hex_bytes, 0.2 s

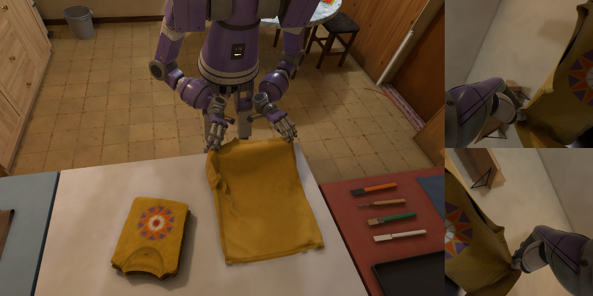R 14 753 594, -23 38 -90, 26 -86 -43, 0, tips 18 39 125, 23 51 126, 7 49 126, -12 47 122. L 292 753 647, 54 38 -75, 8 87 49, 0, tips 17 -40 125, 22 -53 126, 6 -48 125, -12 -47 122. Base. Camera 1695, 4 79 62, 100 -5 0

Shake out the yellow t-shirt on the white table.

8017F47F57F5853773FFF8008008008008008008008008008008008007FC8077F880584B895FFF800800800800800800800800800800800800800800800
